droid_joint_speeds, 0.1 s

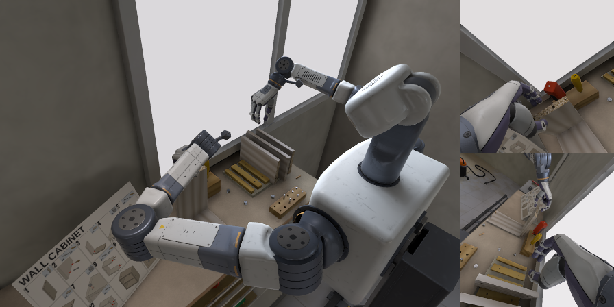R joints 79 50 -71 64 118 -83 -68, 607 -308 326, -4 8 -100, 16 98 7, 25, tips 15 27 124, 24 67 125, 6 67 125, -10 40 67, -21 39 60. L joints 75 31 -81 103 41 -78 73, 602 64 274, 5 -5 -100, -100 2 -5, 36, tips 15 -21 124, 23 -72 126, 6 -72 125, -10 -40 66, -22 -39 60. Torso joints 918. Base. Camera -71 545 1031, 54 -55 -64, -69 -73 4

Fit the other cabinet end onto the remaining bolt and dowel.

[-0.27, -0.13, -0.02, -0.26, -0.21, 0.05, -0.64, 0.74, 0.000, 0.000, 0.000, 0.000, 0.000, 0.000, 0.000, 0.000, 0.000, 0.000, 0.000, 0.000, 0.000, 0.000, 0.000, 0.00, -0.01, 0.00, 0.00, 0.00, 0.00, 0.00, 0.62, 0.000, 0.000, 0.000, 0.000, 0.000, 0.000, 0.000, 0.000, 0.000, 0.000, 0.000, 0.000, 0.000, 0.000, 0.000, 0.000, 0.000, 0.000, 0.00]
